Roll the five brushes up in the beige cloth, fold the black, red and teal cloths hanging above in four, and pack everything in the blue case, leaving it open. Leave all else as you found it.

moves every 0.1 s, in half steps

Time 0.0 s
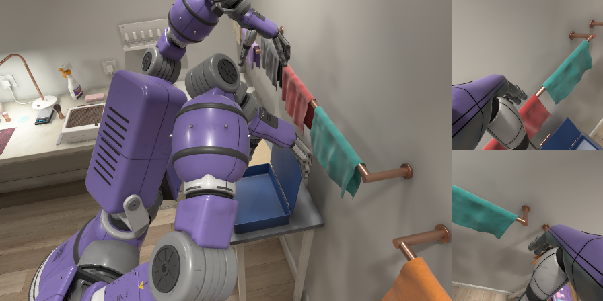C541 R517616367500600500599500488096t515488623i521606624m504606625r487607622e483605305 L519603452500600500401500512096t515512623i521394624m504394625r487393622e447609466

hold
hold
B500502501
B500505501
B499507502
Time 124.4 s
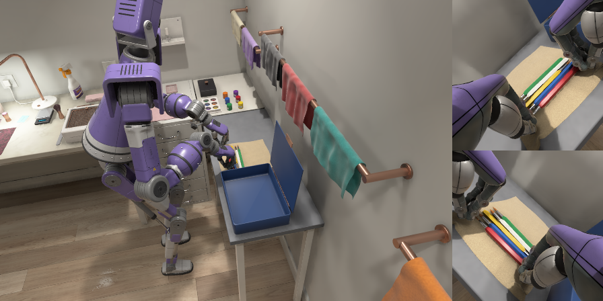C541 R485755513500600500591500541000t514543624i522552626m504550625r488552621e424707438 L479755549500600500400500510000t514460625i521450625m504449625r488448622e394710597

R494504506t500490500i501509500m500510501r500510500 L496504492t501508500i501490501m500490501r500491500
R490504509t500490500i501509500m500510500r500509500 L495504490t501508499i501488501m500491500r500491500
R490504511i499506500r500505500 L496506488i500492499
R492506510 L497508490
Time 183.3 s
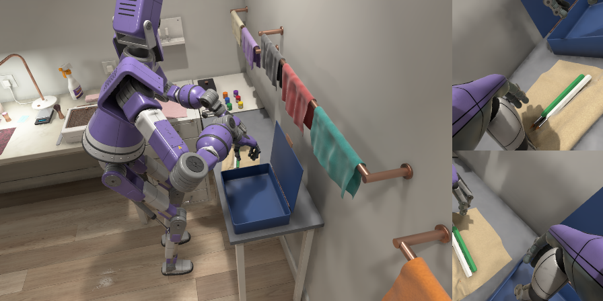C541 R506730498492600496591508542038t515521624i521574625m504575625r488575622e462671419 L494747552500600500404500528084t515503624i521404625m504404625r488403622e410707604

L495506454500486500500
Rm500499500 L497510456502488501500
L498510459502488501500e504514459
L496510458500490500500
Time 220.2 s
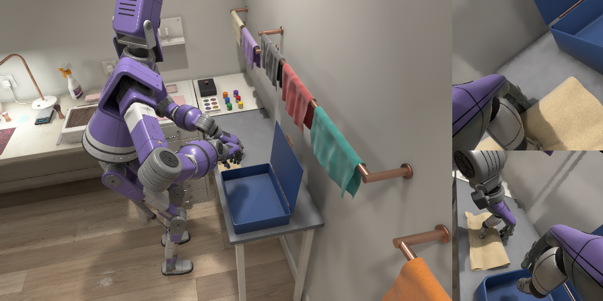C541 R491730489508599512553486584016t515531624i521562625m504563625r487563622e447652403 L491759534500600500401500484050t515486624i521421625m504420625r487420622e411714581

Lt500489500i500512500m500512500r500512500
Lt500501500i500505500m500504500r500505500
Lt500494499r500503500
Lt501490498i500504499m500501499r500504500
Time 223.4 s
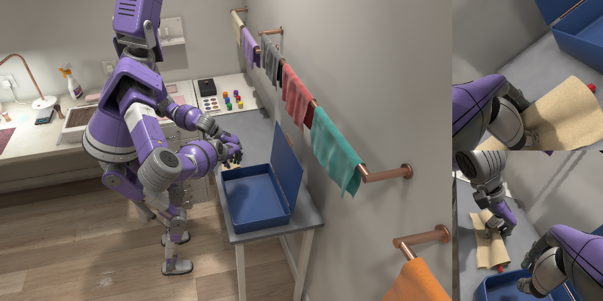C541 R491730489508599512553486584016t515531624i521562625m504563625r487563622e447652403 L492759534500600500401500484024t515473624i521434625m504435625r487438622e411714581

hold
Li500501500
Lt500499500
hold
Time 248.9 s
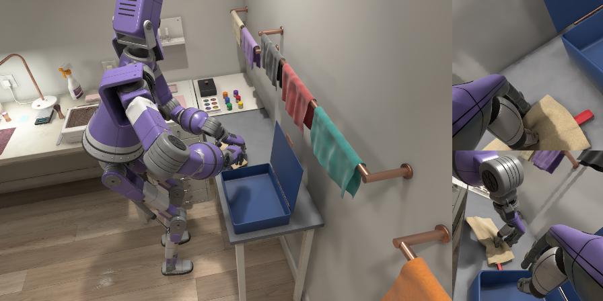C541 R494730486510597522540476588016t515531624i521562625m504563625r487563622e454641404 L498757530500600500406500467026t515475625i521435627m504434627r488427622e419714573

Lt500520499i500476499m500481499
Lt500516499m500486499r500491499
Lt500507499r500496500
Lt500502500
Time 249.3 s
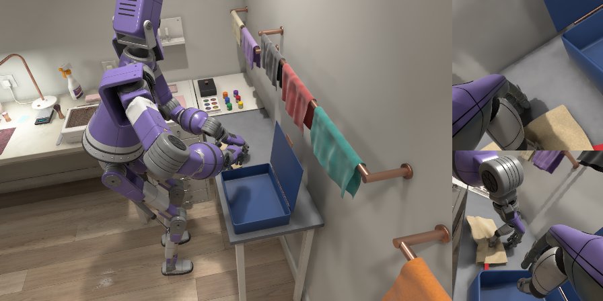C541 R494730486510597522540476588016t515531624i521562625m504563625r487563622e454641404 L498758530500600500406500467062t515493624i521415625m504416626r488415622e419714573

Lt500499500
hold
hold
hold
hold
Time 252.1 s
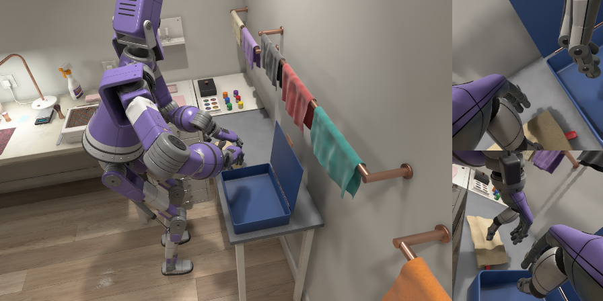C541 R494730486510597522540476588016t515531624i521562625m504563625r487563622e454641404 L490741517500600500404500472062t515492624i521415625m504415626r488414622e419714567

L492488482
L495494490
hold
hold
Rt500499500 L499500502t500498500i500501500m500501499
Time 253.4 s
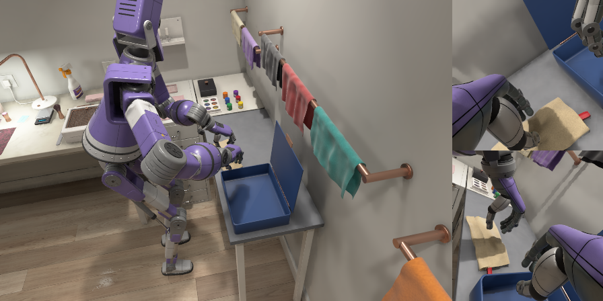C541 R492730489509598520544478587023t515528624i521565625m504565625r487566622e450647403 L484741529500600500402500480026t515475624i521433625m504434625r488433622e413714579

R490502533492516505500 L481504540500506500500t500501500m500501500
R487504547489522507500 L481506546502506501500t500499500i500501500
R483506558489526507500 L478512549502506501500t500494499i500504499m500502500
R483504560489526507500 L477516547500508500500t500498500i499500500m500499500
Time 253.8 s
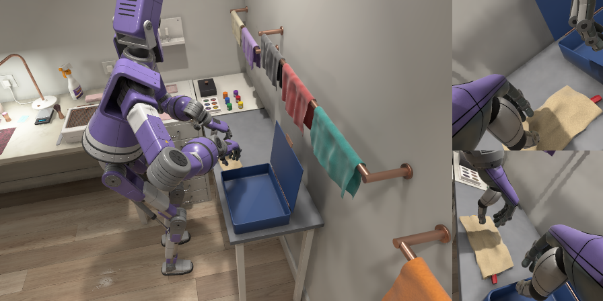C541 R489731497506599511557487581023t515528624i521565625m504566625r487566622e453656406 L480742538500600501401500484022t515472624i521436625m504435625r488433622e408713589

R482506557489526507500 L476516544500508500500i500499500m500499500
R480510555489524507500 L476518544500508500500
R481516553492520505500 L478518543500506500500
R483520547494516504500 L476518542500506500500e474474554
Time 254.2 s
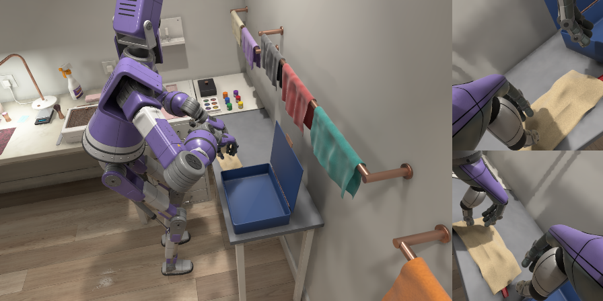C541 R486733508503600504570495571023t515528624i521565625m504566625r487566622e461667416 L476745547500600500401501490022t515472624i521435625m504434625r488433622e401709600

R485526541495514502500 L478520539499506502500
R485528541497512503500 L481522536499506502500
R483530541497512501500 L486522527500504500500
R484530539497512501500 L489524517
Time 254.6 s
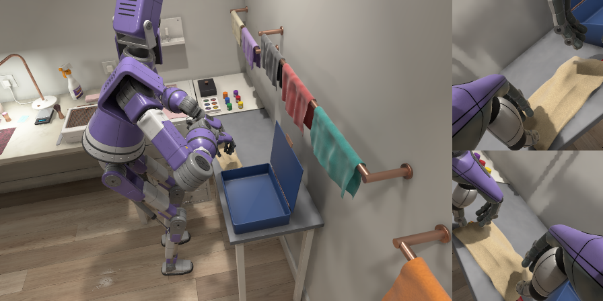C541 R482739517501600501577498564023t515528624i521565625m504566625r487566622e465678425 L472750554500600500400500494022t515472624i521435625m504434625r488433622e396705609

R485530537499510502500 L493526508500502500500
R488530534499508502500 L496526505
R490530528500508500500 L499522502
R493530521 L500516500
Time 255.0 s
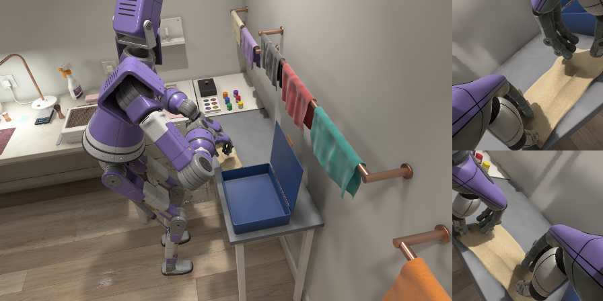C541 R480745524500600500581500559023t515528624i521565625m504566625r487566622e465686434 L471755555500600500400500494022t515472624i521435625m504434625r488433622e395704610

R496532511500502500500
R498532506 L500504500
R499532504 L500502500
R499530502
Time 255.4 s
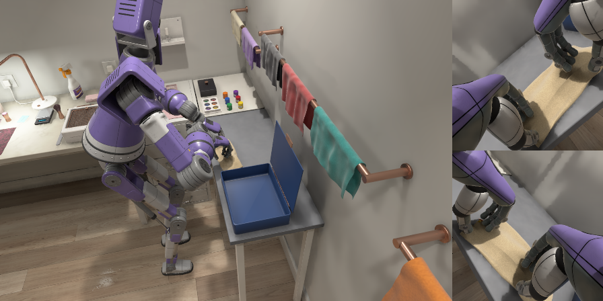C541 R479752526500600500581500558023t515528624i521565625m504566625r487566622e463690436 L471756555500600500400500494022t515472624i521435625m504434625r488433622e395704610

R500524500
R499516502
R500510500
R502504501
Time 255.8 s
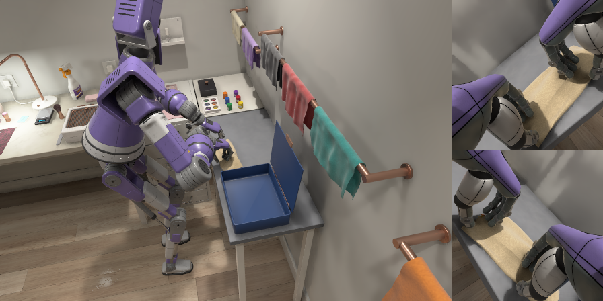C541 R479755526500600500581500558023t515528624i521565625m504566625r487566622e462691437 L471756555500600500400500494022t515472624i521435625m504434625r488433622e395704610

R500502500
hold
hold
R500502500500502500500 L500502500
R500504500 L500504500
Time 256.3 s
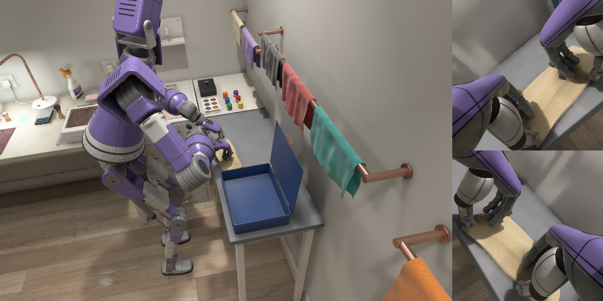C541 R479756526500600500581500558023t515528624i521565625m504566625r487566622e462691437 L471756555500600500400500494022t515472624i521435625m504434625r488433622e395704609

R499510497500504500500 L498510499
R499514497500506500500 L498514499
R497516497 L498516499
R499516497498504499500 L498518499
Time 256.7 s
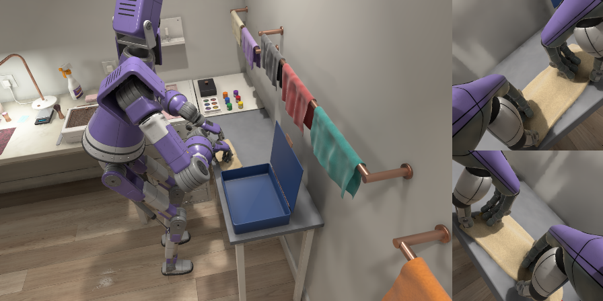C541 R479758525500600501583499556022t515528624i521565625m504565625r487566622e460692437 L471758555500600500400500494021t515472624i521436625m504436624r488434622e394704609

R499514497498504499500 L498518499i500498501
R499514497499504502500m500502501 L497518501m500496503
hold
Rm499503502 Li500499500m500498501
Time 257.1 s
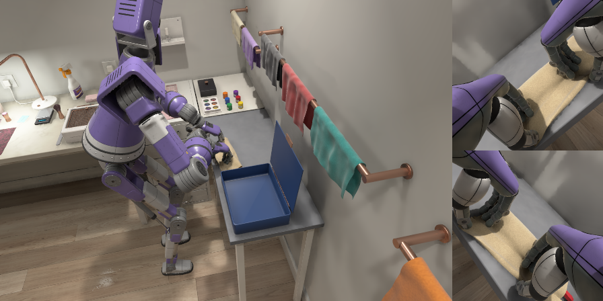C541 R479760525500600500584500554022t515528624i521565625m504564624r487566622e460693438 L471760555500600500400500494022t515472624i521435626m504434625r488434622e394704608

Ri500501500
Rm500503501 L500504500
Rm500503501
Rt500505500i500496500m500496500r500494500 Lt500495500i500505500m500505500r500505500
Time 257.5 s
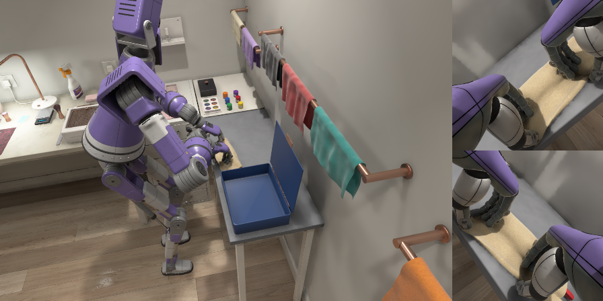C541 R478760525500600500584500554023t515528624i521565625m504565625r487566622e460693438 L471760555500600500400500494022t515472624i521435625m504434625r488434622e394705608

hold
Rt500505500i500496500m500495500r500494500 Li500505500m500505500r500506500
Rt500505500i500496500m500495500r500494500 Lt500496500i500505500m500505500r500506500
Rt500504500i500496500m500495500r500494500 Lt500496500i500505500m500505500r500506500
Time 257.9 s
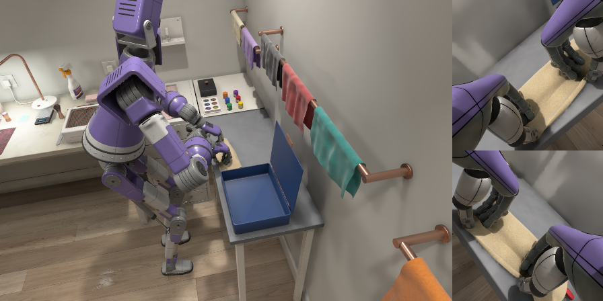C541 R479760525500600500584500554011t515534624i521561625m504559625r487558622e460693438 L471760555500600500400500494011t515467624i521440626m504441625r488441622e394705608

Rt500505500i500495500m500495500r500494500 Lt500496500i500506500m500505500r500506500
Rt500505500i500495500m500495500r500494500 Lt500496500i500506500m500505500r500506500
Rt500505500i500495500m500495500r500494500 Lt500496500i500506500m500505500r500506500
Rt500505500i500495500m500495500r500494499 Lt500495500i500507499m500505500r500506500
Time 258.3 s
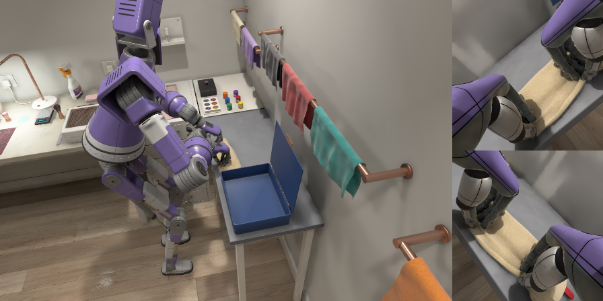C541 R479760525500600500584500554000t515539625i521555626m504553625r487550622e460693438 L471760555500600500400500494001t515462625i521447626m504447626r487449622e394705608

Rt500506500i500495500m500495500 L497504501t500495500i500507498m500505500
Rt500506500i500494499m500495500 Lt500494500m500505500
Rt500507499m500498499 Lt500495498m500501499
Rt500508497i500494498m500498499 Lt500490496i499508497m500503498
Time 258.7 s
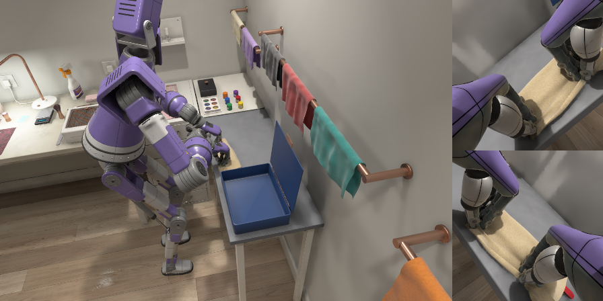C541 R479760525500600501584500554000t515541626i521553626m504549626r487547621e460693438 L471760555500600500400500494000t515461626i522449626m504450626r488452622e394705608

Rt501514495i499489496m501495498 Lt501488496i498509497
hold
Li499509497
Lt501488496
hold
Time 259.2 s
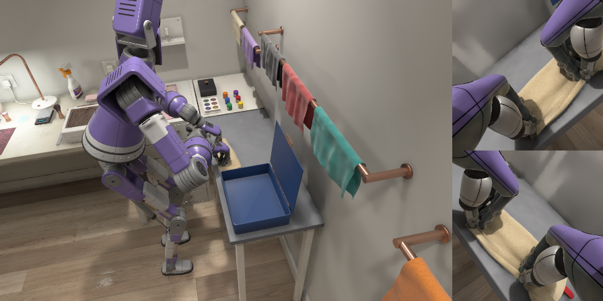C541 R479760525500600500584500554000t515541626i522552626m504547626r487547621e460693438 L471760555500600500400500494000t515461625i522450626m503451625r488452622e394705608

hold
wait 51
R499500497 L499500502
R501496498 L499496502
R503488499e509492499 L501488503
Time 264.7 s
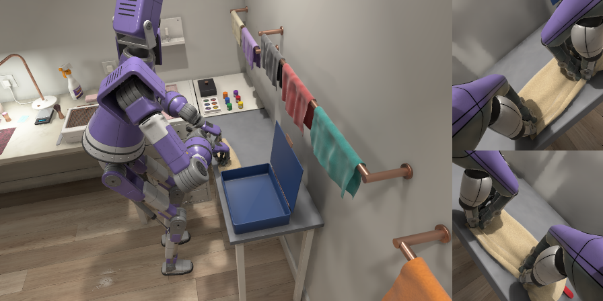C541 R479759525500600500584500554000t515541626i522552626m504546625r487547621e460693437 L470759555500600500400500494000t515461625i522450626m503451625r488452622e394705608

R504480499e513490500 L503480503
R506472502 L508472503m501503499
R509468503 L509470503
R513466505 L513468505
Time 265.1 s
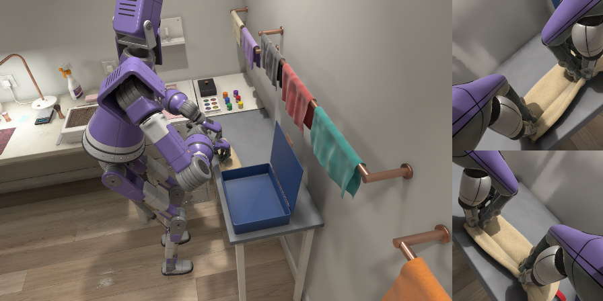C541 R480754525500600500584500554000t515541625i522552626m505545625r487547621e462691437 L472754555500600500400500494000t515461625i522450626m504451626r488452622e395704609

R519466507 L517468506e520496509
R522468510 L521470507e524496509
R528468512 L526470509
R530472511 L528474510
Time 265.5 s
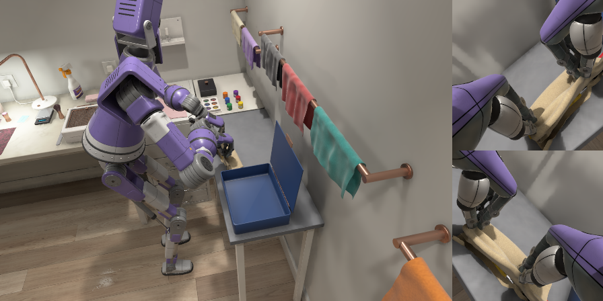C541 R484747527500600500584500554000t515541625i522552626m505545625r487547621e466689438 L476748557500600500400500494000t515461625i522450626m504451626r488453622e399704611

R534476512 L533474510
R538480514 L536478511
R540482514 L538482514
R540486514e524486515 L538488514
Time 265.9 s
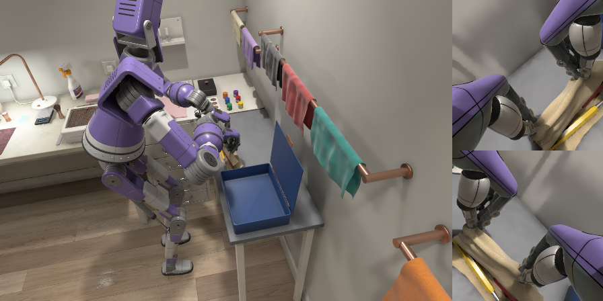C541 R492743530500600500584500554000t515542625i522552626m505545625r487547621e469687440 L483743559500600500400500494000t515461625i522450626m504451626r488453622e405703611

R538490514 L536492513
R530494511 L528494510
R521496507 L518496509
R509500503 L509498503
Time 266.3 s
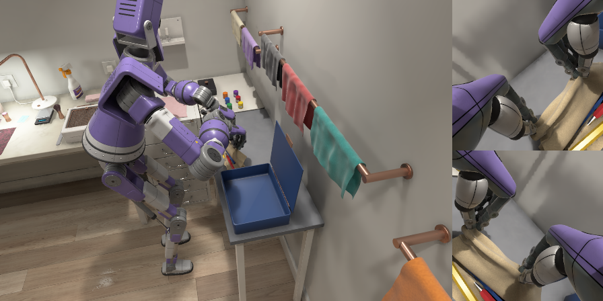C541 R498741532500600500584500554000t515542625i522552626m505545625r487547621e473685443 L489742561500600500400500494000t515461625i522450626m504451626r488453622e409703611

hold
hold
hold
hold
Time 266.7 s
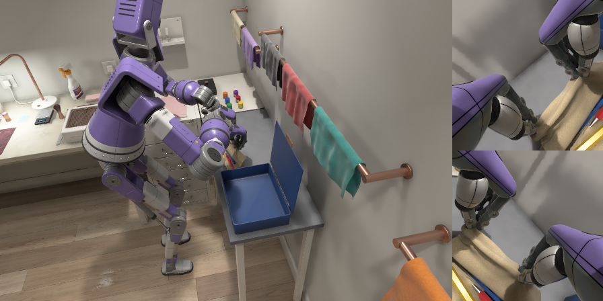C541 R498741532500600500584500554000t515542625i522552626m505545625r487547621e473685443 L489742562500600500400500494000t515461625i522450626m504451626r488453622e410703611

hold
hold
hold
hold
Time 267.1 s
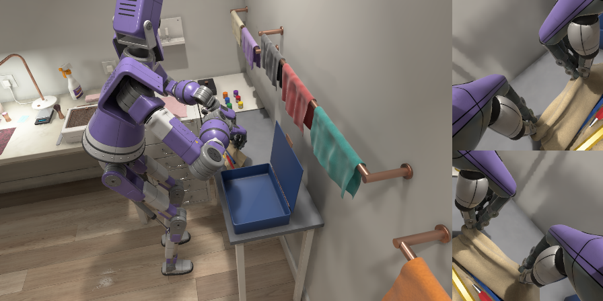C541 R498741532500600500584500554000t515542625i522552626m505545625r487547621e473685443 L489742561500600500400500494000t515461625i522450626m504451626r488453622e410703611

hold
hold
hold
hold
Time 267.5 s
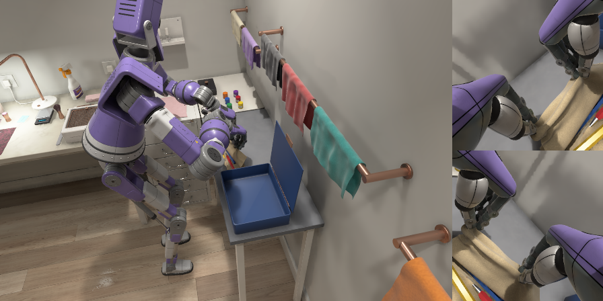C541 R498741532500600500584500554000t515542625i522552626m505545625r487547621e473685443 L489742561500600500400500494000t515461625i522450626m504451626r488453622e410703611

hold
hold
hold
hold
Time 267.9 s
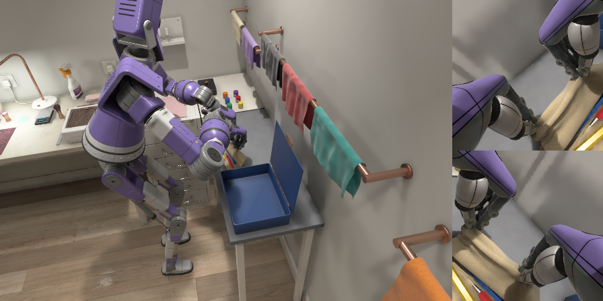C541 R498741532500600500584500554000t515542625i522552626m505545625r487547621e473685443 L489742561500600500400500494000t515461625i522450626m504451626r488453622e410703611

hold
hold
hold
hold
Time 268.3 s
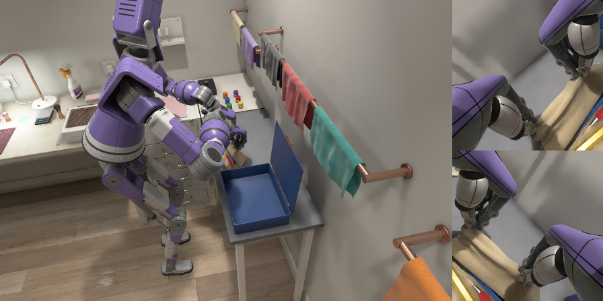C541 R498741532500600500584500554000t515542625i522552626m505545625r487547621e473685443 L489742561500600500400500494000t515461625i522450626m504451626r488453622e410703611

hold
hold
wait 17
R506498502 L505500504
R512496507 L511498506500498500500
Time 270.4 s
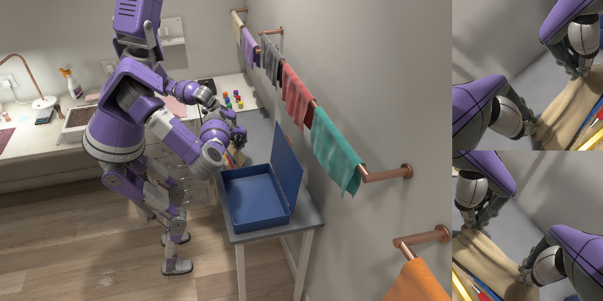C541 R499741532500600500584500554000t515542625i522552626m505545625r487547621e473685443 L490742562500600500400500494000t515461625i522450626m504451626r488453622e410703612

R527494514500498500500 L524494511500496500500
R538492518500496500500 L533492516500496500500
R548496521501494498500 L539496521501496498500
R548502521 L543502522501496498500
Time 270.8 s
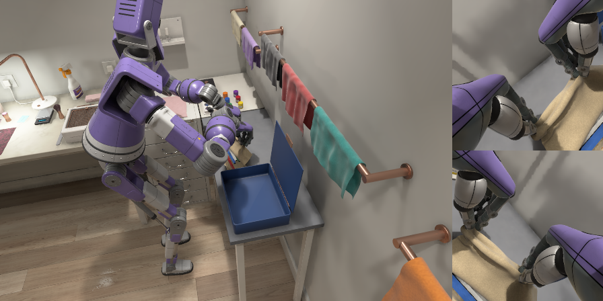C541 R506740535500600500583500556000t515542625i522552626m505545625r487547621e476684446 L496741565500600500400500492000t515461625i522450626m504451626r488453622e414703611

R548512520501496496500e515492523 L544510520499496496500e521494501
R548518520504496495500 L543516522500496494500
R548524520505498493500 L541524523500498494500
R544528518504498495500 L539528521500498494500
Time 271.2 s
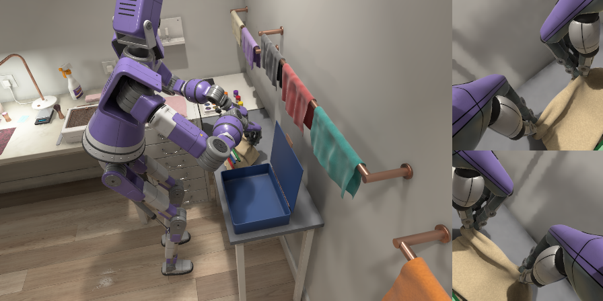C541 R516743540503600502582496558000t515542625i522552626m505545625r487547621e478683451 L504744569503600501401503489000t515461625i522450626m504451626r488453622e417702611

R539530516503498497500 L536528517500498494500
R537532515503498497500 L534530517501498496500
R534534512 L531532513501498498500
R530532511501498498500 L528532512501498498500
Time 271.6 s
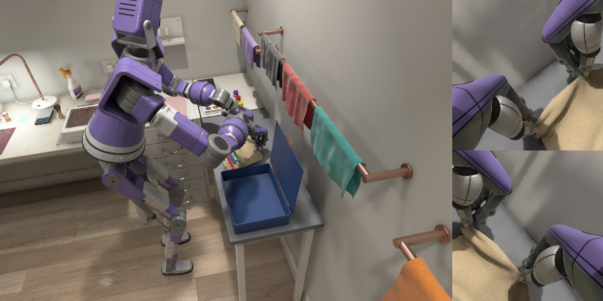C541 R524751543505600504581494559000t515542625i522552626m505545625r487547621e479685457 L512751573506600501401506488000t515461625i522450626m504451626r488453622e420703609

R524530509 L524528511500498500500
R520526509499500502500 L520524509
R514522507 L516522508499500502500
R513518505497500501500 L511520506499500502500
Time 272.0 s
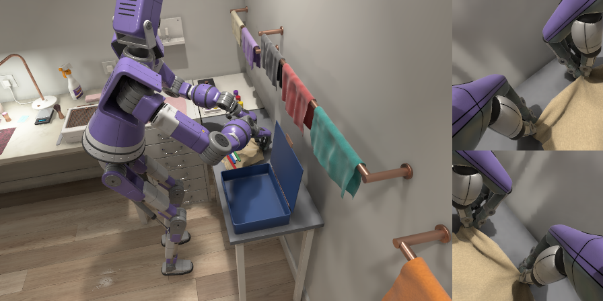C541 R528756545504600503581495559000t515542625i522552626m505545625r487547621e479686462 L516756575505600501401505487000t515461625i522450626m504451626r488453622e423703607

R509514503 L508514503499500502500
R506508502499500502500 L506508502499500502500
R502504501
hold
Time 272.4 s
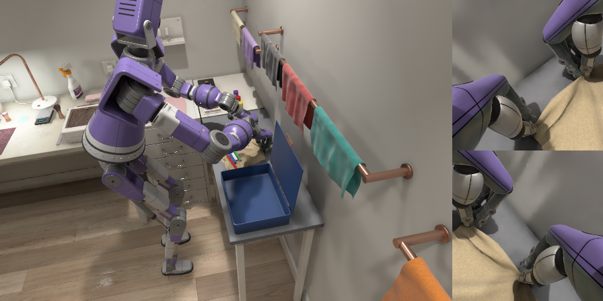C541 R529758545503600502580497559000t515542625i522552626m505545625r487547621e480686464 L517758575504600500401504487000t515461625i522450626m504451626r488453622e424703606

hold
hold
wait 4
R502500501 L504500501
R502500501498502499500 L508500503
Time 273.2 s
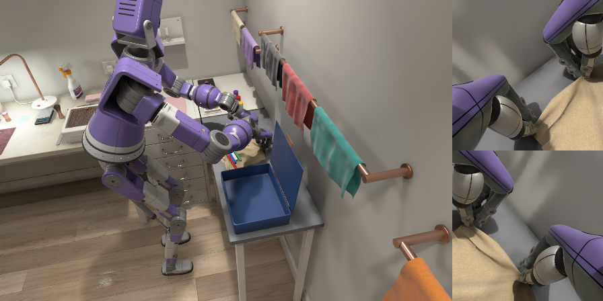C541 R529758545503600502581497559000t515542625i522552626m505545625r487547621e479686464 L518758575504600500401504487000t515461625i522450626m504451626r488453622e424703606

R504500501497504501500e506494506 L513500505501502503500
R504500501499506502500 L519502507
R504500501499506502500 L523500508499502502500
R504502501499506502500 L524500511499504502500
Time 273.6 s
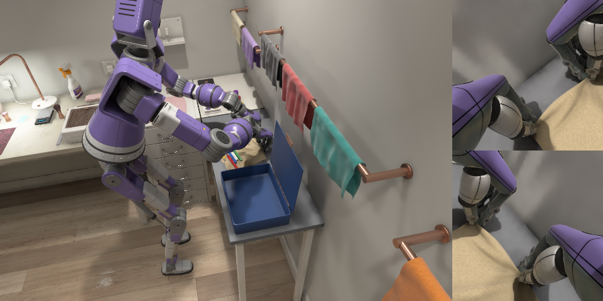C541 R530758545502600501583498556000t515542625i522552626m505545625r487547621e480686465 L521758576502600501401502489000t515461625i522450626m504451626r488453622e428703606

R503500503497508503500 L522500510499504504500
L520500509
R502500501499504502500 L517500506
R502502501500504500500 L511500504
